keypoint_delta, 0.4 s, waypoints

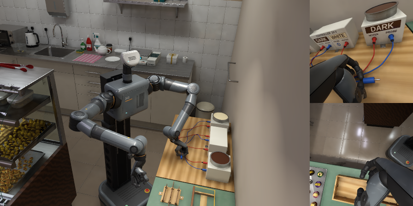R -29 1003 890, 49 58 -65, -55 78 28, 13, tips 17 26 108, 26 67 109, 6 44 75, -13 40 67. L 234 1221 1363, -2 96 -29, -95 -11 -30, 0, tips 17 -35 107, 25 -53 109, 6 -44 65, -13 -42 58. Base. Camera 1254, 2 49 87, 100 -3 0

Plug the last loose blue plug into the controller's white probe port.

R500500500503497499498504501t500500500i500499500m500500500r500500500 L519487542509495483501499496t500498499i500503499m500500501r500500502 B500500500
